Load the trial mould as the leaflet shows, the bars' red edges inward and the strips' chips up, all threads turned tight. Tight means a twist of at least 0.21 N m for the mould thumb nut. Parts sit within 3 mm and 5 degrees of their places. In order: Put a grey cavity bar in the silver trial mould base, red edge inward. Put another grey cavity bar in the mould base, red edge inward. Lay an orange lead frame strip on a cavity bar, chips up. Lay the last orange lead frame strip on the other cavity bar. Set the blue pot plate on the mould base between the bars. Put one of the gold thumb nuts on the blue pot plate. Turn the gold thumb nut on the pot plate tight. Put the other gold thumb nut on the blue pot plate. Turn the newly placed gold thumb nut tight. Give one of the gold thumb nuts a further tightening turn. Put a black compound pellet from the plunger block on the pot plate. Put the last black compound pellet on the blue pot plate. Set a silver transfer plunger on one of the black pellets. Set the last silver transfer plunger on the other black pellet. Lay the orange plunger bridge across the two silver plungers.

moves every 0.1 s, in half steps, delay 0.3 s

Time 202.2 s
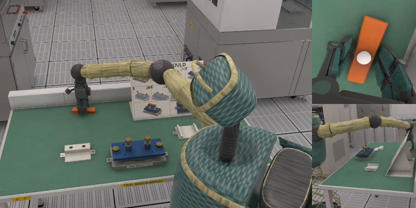C534 R402775642502600501497499600054e509690595

R502498499500500500460
R502498499500500500460
R500498500500500500464
R499496498
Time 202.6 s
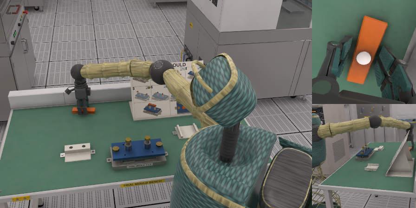C534 R402775642502600501497499600051e509690595

R499486498
R501470497e507492503
R501444497500498500500
R502422496
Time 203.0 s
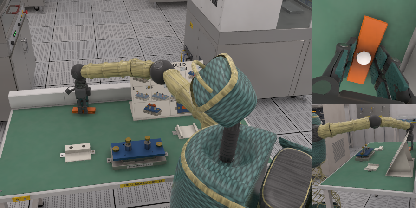C534 R402775642502600501497500600036e509690595

R508404490500498500500
R513396484500498500500e529446507
R522394475500498500500e541444511
R531402464498496501500
